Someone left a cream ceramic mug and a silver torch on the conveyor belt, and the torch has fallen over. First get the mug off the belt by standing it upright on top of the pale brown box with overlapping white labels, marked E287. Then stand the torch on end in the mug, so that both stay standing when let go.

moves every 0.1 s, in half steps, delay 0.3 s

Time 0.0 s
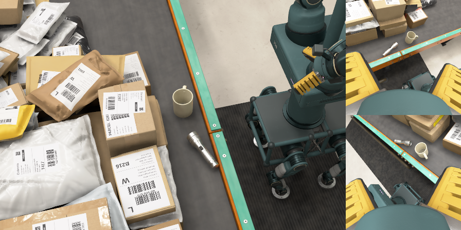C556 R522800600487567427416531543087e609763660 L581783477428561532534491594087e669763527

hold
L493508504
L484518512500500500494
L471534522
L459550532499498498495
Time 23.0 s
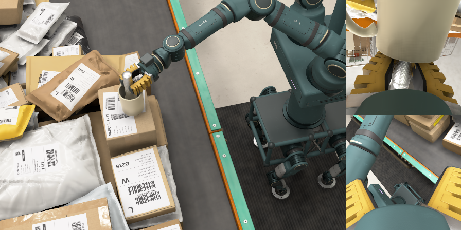C556 R522800600487567427416531543087e609763660 L456822498426512434567500426026e564811575

L500504500500500500540
L500504500500500500540
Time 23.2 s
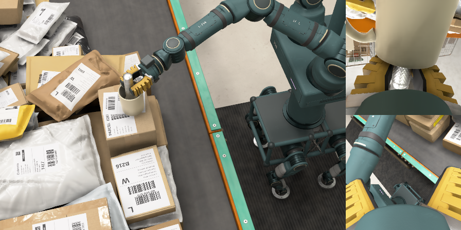C556 R522799601487567427415531543087e609763660 L457822498426511434567500426026e564812575

L500504500500500500540
L500504500500500500540
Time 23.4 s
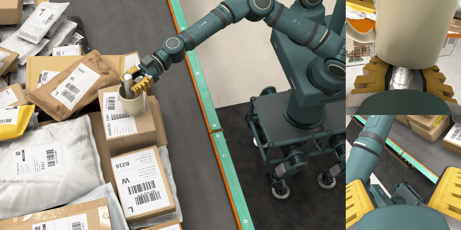C556 R522800601487567427415531543087e609763660 L457822498426512434567500426026e564812575

L500502500500500500540
hold
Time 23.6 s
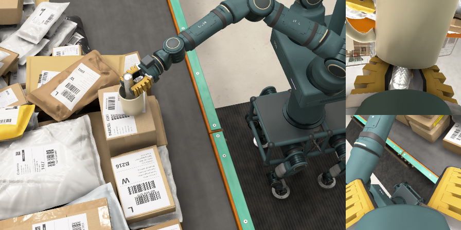C556 R522800601487567427415531543087e609763660 L457823498426511434567500426026e564812575

L501498502
L511494510
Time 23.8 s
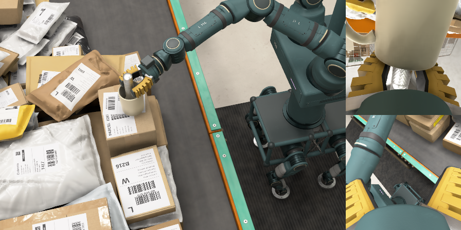C556 R522800600487567427416531543087e609763660 L457823498426511434567500426060e564812575

L522486521
L543478540
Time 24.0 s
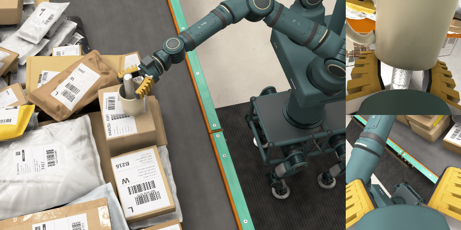C556 R522800601487567427415531543087e609763660 L457823498426511434567500426061e564812575

L557474552
L568470562
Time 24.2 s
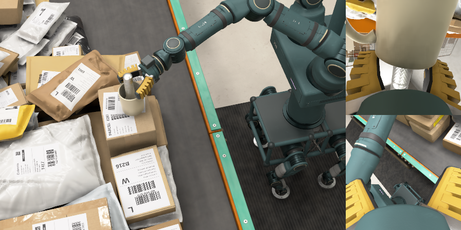C556 R522800600487567427416531543087e609763660 L458822499426512434567500426067e566811578

L572464564
L568464562
